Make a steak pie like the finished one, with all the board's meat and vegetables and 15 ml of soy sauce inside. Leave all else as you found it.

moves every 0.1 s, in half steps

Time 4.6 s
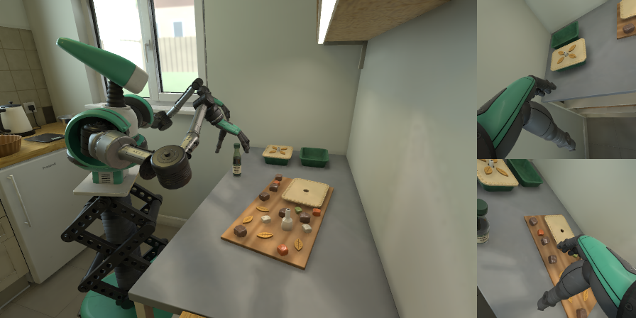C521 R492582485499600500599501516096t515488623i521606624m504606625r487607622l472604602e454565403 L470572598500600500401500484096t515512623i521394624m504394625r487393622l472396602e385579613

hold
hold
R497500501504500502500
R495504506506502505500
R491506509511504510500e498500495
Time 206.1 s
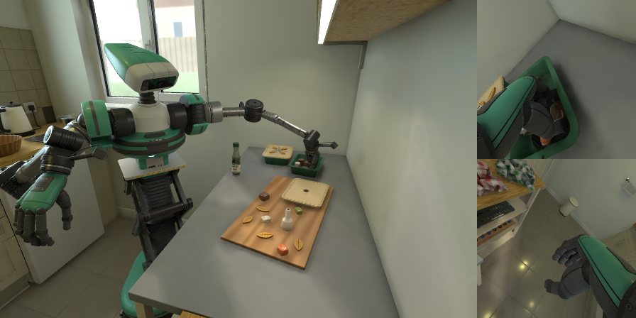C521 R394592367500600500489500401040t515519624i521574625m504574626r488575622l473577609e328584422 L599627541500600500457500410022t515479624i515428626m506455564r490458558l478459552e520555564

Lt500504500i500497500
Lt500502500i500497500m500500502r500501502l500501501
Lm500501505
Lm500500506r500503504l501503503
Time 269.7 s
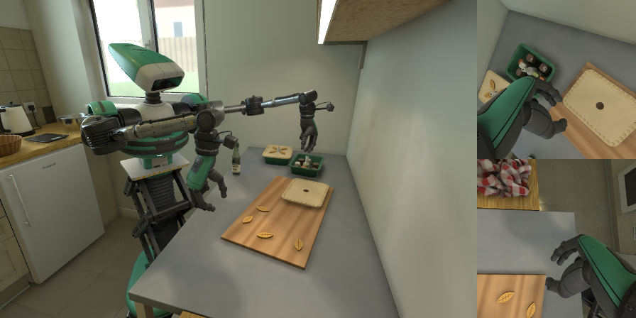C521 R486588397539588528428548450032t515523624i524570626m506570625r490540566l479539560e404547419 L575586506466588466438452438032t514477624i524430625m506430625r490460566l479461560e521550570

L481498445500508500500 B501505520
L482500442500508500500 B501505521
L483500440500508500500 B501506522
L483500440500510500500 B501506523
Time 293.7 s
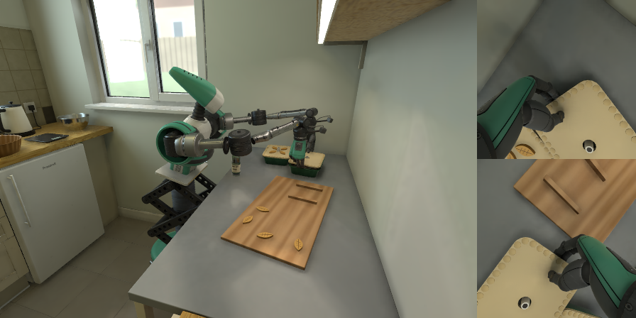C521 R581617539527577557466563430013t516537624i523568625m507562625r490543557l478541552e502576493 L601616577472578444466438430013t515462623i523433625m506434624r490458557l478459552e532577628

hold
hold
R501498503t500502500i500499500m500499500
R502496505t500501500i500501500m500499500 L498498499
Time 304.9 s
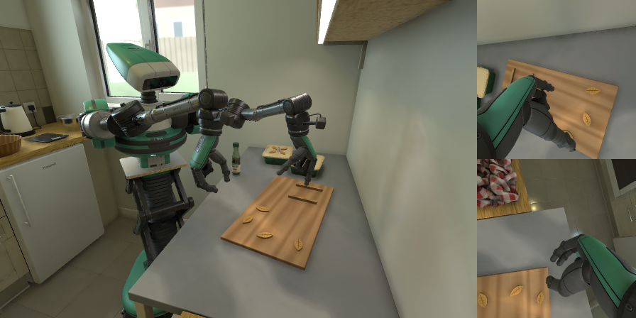C521 R486577399544588517420547462029t515525624i524569625m506569625r490540566l478539559e415540443 L543581420457589483417454468071t515512623i515395624m506456575r490460566l478461559e497545490

R458504485496492507500m500506500 L495512497500514496500t500488501i500511501
R439500478494486508500e433520428 L491516495499522493500t500487501i500512501
R420500473492482512500e409506427 L487520495499532493500t500490500i500512495
R405504470491480513500e404490433 L486522497499536493500i500512488
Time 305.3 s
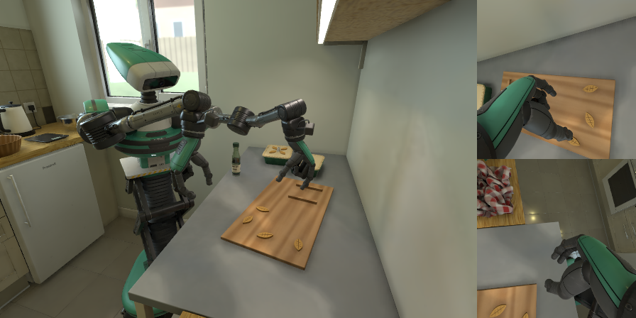C521 R472577394536592516422539451039t515520624i524574625m506574625r490540566l478539559e399545427 L541585420459591491411458485047t515497626i515412623m506456575r490460566l478461559e502553494

R404502467490480515500e405478449 L485522495498536490500t500499498i501513483
R405500465490480515500e409464463 L485524495498536490500t500495494i501510487
R407502466492480516500e407458475 L487526495500536491500t500490486i501508493
R406500468491478513500e411454482 L488522494498536490500t500489483i500503498
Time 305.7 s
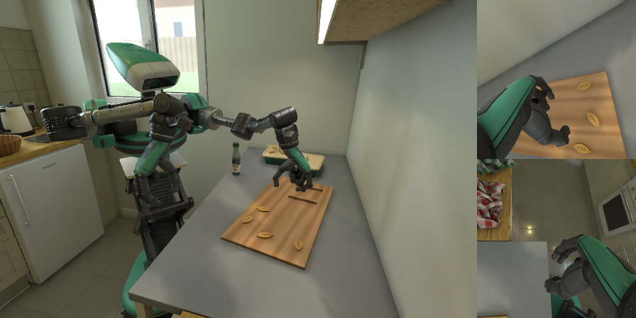C521 R451578386524596513427526437040t515520624i524574625m506574625r490540566l478539559e378538418 L539591419465594502407465510033t516488616i516425608m506456575r490460566l478461559e506560498

R406502468491478513500e414456492 L485524495498536490500t500491487i500503500
R404498467490480515500e417456500 L485522495497536492500t499497500i500503500
R404502467490482515500e419474501 L486526497499536493500t500495502i501508498m500500498r500500498l501499499
R409498467491480513500e416488502 L487520495498538490500t501498498i500500499m501500500r500499500l501500500
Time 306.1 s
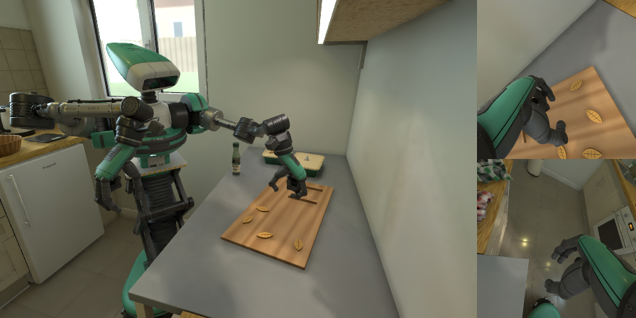C521 R430578379512599508436514424040t515520624i524574625m506574625r490540566l478539559e359530417 L536596418473596509411471536023t515482611i517431607m506456574r490460565l479461559e508565502

R408504469490480515500e418502503 L484528496498536490500t501500495i500498500r500500501
R413500469488480514500e426506505 L485524495497536492500m500500501r500500501l500500501
R422500472492482512500e433506509 L484526496495536493500t500498499
R440502481493488510500 L484528496492536494500t500494499i501505499m500500499r500500499l500500499
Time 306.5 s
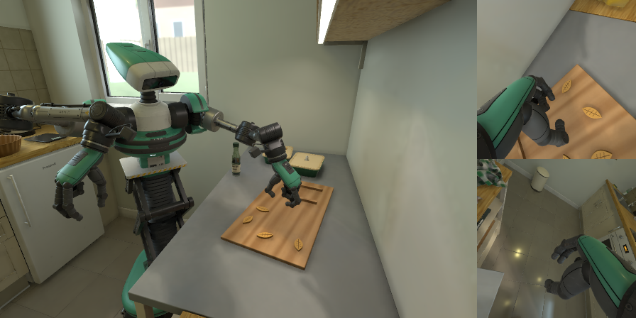C521 R411579372503600502447503415040t515520624i524574625m506574625r490540566l478539559e342531418 L533602417483598513423478560024t516481606i517427607m506456574r490460566l479461560e510570507

R459500488495492506500 L486530497491536495500t500499500i500499500m499500500r499500500l500500501
R479498494 L484530496491536495500t500498500i500502500m500500499r500500499l500500499
R495500497499498502500 L484532496493536496500t500501501i499497501m500500501r500500501l500500501
R500500500 L484530496493536496500
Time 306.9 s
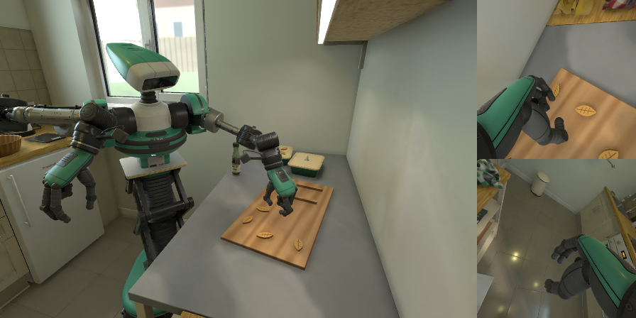C521 R407579371500600500450500414040t515520624i524574625m506574625r490540566l478539559e337532419 L530609416490599511442485580021t516478607i517428607m506456574r490460566l479461559e512576512

L482528495491536495500t500501500
L483530498491536495500
R500498500 L483530498491536495500
L484528496491536495500
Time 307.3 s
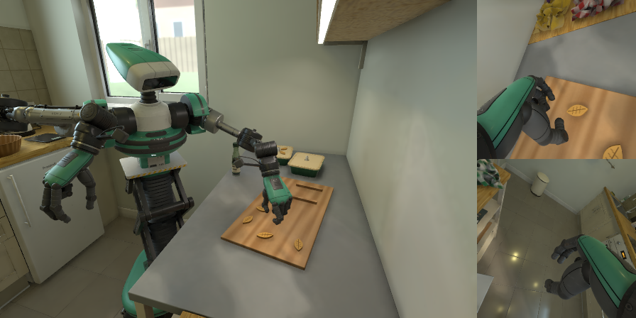C521 R407579371500600500450500414040t515520624i524574625m506574625r490540566l478539559e337532419 L526615415496600507466492594022t516479606i517427608m506456575r490460567l479461560e513580517

L484524496491536495500
L483520498491534495500
L486516497492530498500
L489512499494524499500
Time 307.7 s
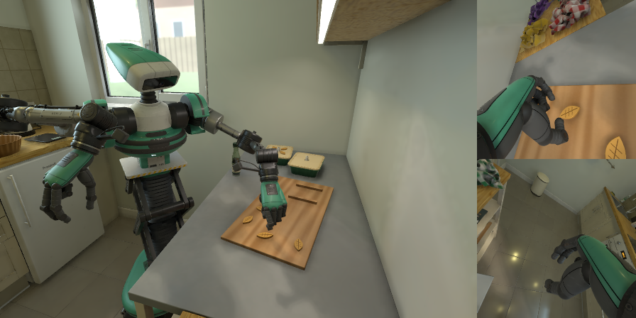C521 R407579371500600500450500414040t515520624i524574625m506574625r490540566l478539559e338532419 L523620414500600502490498599022t516479606i517427608m506456575r490460567l479461560e513583520

L494508499496518500500e502500505
L496504500e503496504
hold
hold
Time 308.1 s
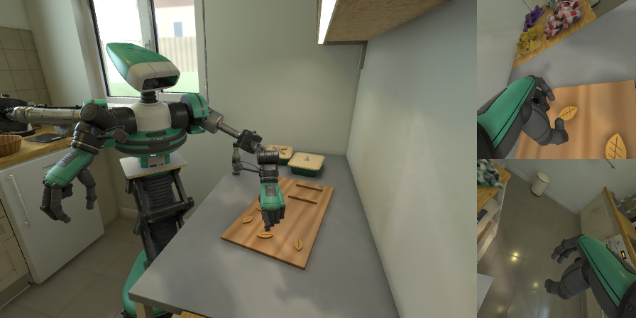C521 R407579371500600500450500414040t515520624i524574625m506574625r490540566l478539559e338532419 L522621414500600500496500600022t516479606i517427608m506456575r490460567l479461560e513583521

hold
hold
hold
L502500501
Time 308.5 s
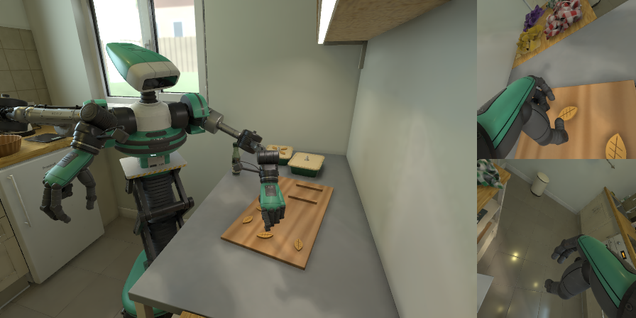C521 R407579371500600500450500414040t515520624i524574625m506574625r490540566l478539559e338532419 L522621414500600500495500600022t516479606i517427608m506456575r490460567l479461560e513583521

hold
L500500500
hold
hold
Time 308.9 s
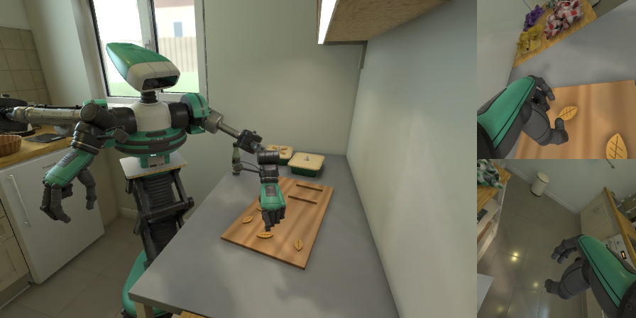C521 R407579371500600500450500414040t515520624i524574625m506574625r490540566l478539559e338532419 L522621414500600500495500600022t516479606i517427608m506456575r490460567l479461560e513583521

L499522502500504500500
L498544504500508500500
L498550504
L497542501498502499500t500497500i500503500
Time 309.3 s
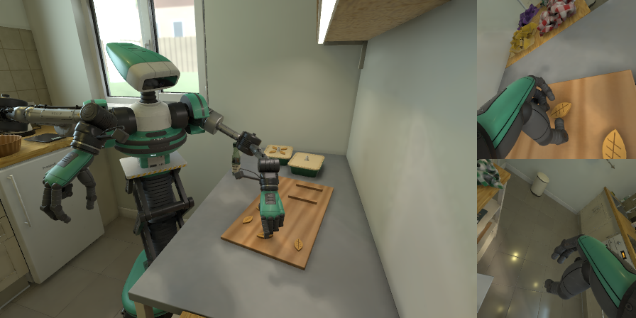C521 R407579371500600500450500414040t515520624i524574625m506574625r490540566l478539559e338532419 L522629414500600500499500600022t516479606i517427608m506456575r490460567l479461560e512586521

L497534501t501495500i501505500
L500522500
L500510500i501505500
Lt500498500i500505500
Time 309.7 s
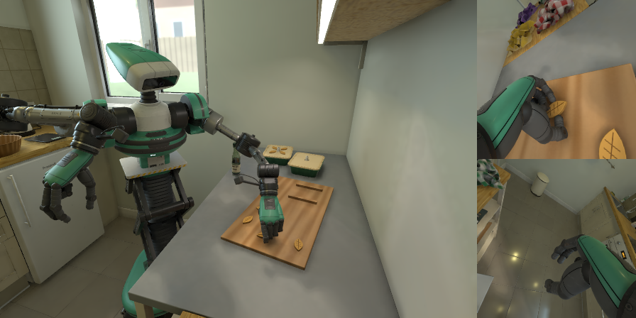C521 R407579371500600500450500414040t515520624i524574625m506574625r490540566l478539559e338532419 L522633414500600500499500600015t517474606i518433607m506456575r490460567l479461560e511588521

hold
Lt500498500i500504500
Lt500500499i500501500m500500499r500500499l500500499
Lt500498499i500503499m500500497r500500497l501500497e509484500
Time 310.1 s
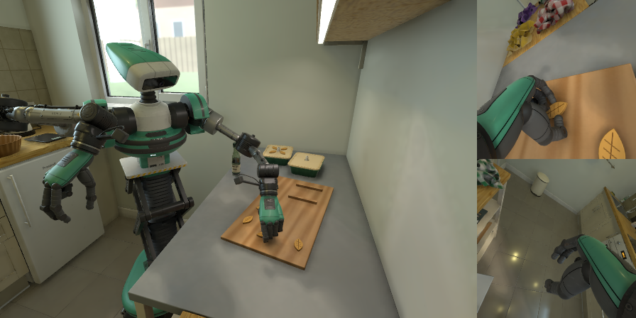C521 R407579371500600500450500414040t515520624i524574625m506574625r490540566l478539559e338532419 L522633414500600500499500600013t517474606i518436607m506456574r490460566l478461560e511588521

Le517468502
Lt501496499i501503499m500500497r500500497e517464502
Lm500500497r500500497l501500497e515464501
Li500504500m500500497r500500497e514464498
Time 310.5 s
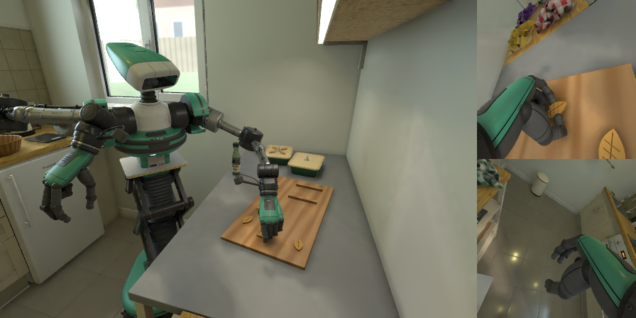C521 R407579371500600500450500414040t515520624i524574625m506574625r490540566l478539559e338532419 L522633414500600500499500600011t518472606i518436607m506456570r490460562l479461556e514580522

L499504502m500500497r500500497e513468497
Lm500500497r500500497l500499498e507480499
L501504503502500501500
Lm500500497r500499498
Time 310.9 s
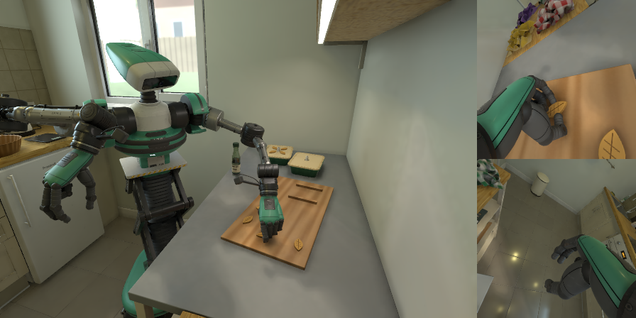C521 R407579371500600500450500414040t515520624i524574625m506574625r490540566l478539559e338532419 L522633414500600500499500600010t518471606i518436607m506456567r490460559l479460553e516576522

Lt500498499i501505499l500499499
hold
hold
L501502503t499498499m500499499r499499499l500499499
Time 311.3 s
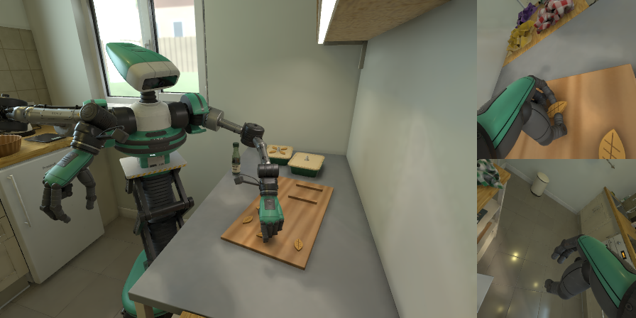C521 R407579371500600500450500414040t515520624i524574625m506574625r490540566l478539559e338532419 L522633414500600500499500600009t518471606i518437607m506456565r490459558l479459553e516576521

hold
L499500502
hold
L500494500
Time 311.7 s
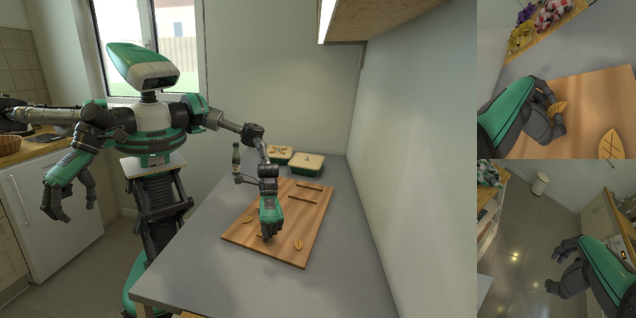C521 R407579371500600500450500414040t515520624i524574625m506574625r490540566l478539559e338532419 L522633414500600500499500600009t518470606i518437607m506455564r490458558l478458552e516576522

L500484500
L500466500
L503452504
L506444514
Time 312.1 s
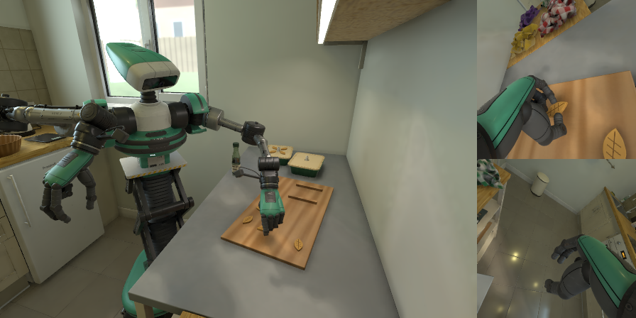C521 R407579371500600500450500414040t515520624i524574625m506574625r490540566l478539559e338532419 L522625415500600500499500600009t518470606i518437608m506455564r490458558l478458552e517574522

L512440529500498500500
L523450552500494500500
L534468575500492500500
L538484589502492501500
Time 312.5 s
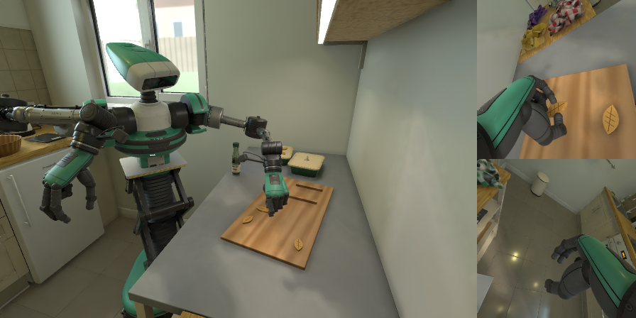C521 R407579371500600500450500414040t515520624i524574625m506574625r490540566l478539559e338532419 L528616428501600500495500600009t518470606i518437608m506455564r490458558l478458552e521570533

L541494592502492501500e512480587
L542500593502492501500
L542500595499492502500
L540500594499492502500
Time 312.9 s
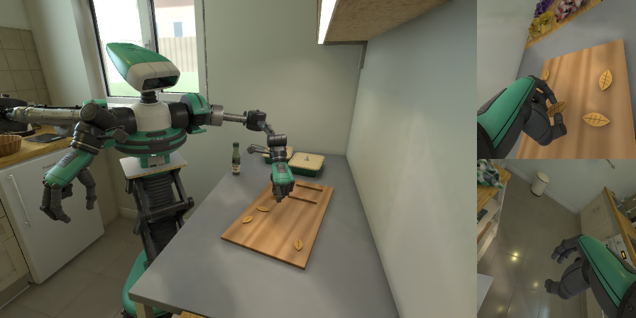C521 R407579371500600500450500414040t515520624i524574625m506574625r490540566l478539559e338532419 L537616448500600499488501599009t518470606i518437608m506455564r490458558l478458552e522566553

L541500592502492501500
L541500592502492501500
L542498593500492500500
L542500595502492501500
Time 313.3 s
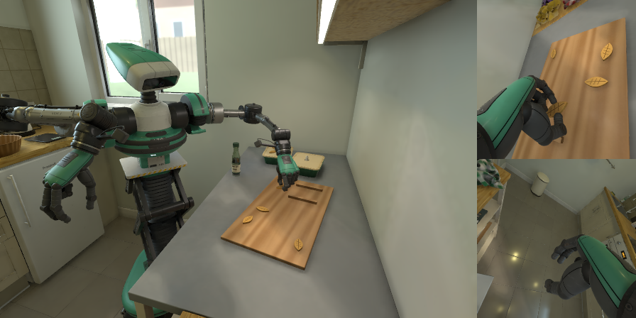C521 R407579371500600500450500414040t515520624i524574625m506574625r490540566l478539559e338532419 L546616469500600500482500598009t518470606i518437608m506455564r490458558l478458552e519560571

L540500594502492501500
L541498592500492500500
L542500593500492500500
L542500593502492501500
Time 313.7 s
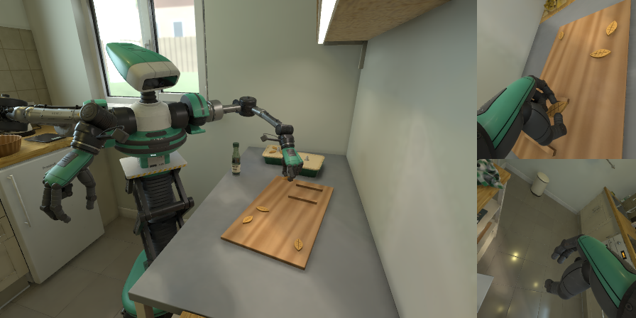C521 R407579371500600500450500414040t515520624i524574625m506574625r490540566l478539559e338532419 L555616489500600500476500597009t518470606i518437608m506455564r490458558l478458552e512553584

L542500593502492501500
L542500593500492500500e468482540
L541498592500490500500e467486539
L541498592500490500500e469488534
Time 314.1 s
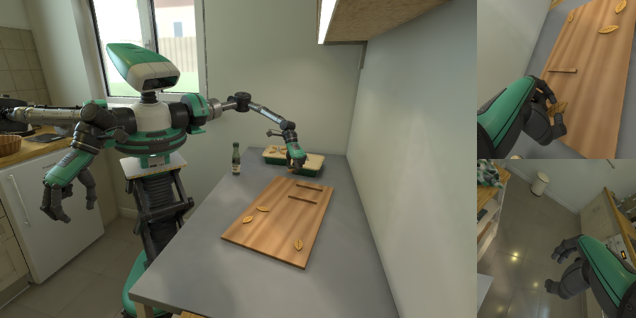C521 R407579371500600500450500414040t515520624i524574625m506574625r490540566l478539559e338532419 L564615510500600500470500595009t518470606i518437608m506455564r490458558l478458552e505548593

L542500595502492501500
L542500595502492501500
L541500592502492501500
L542500593501492498500
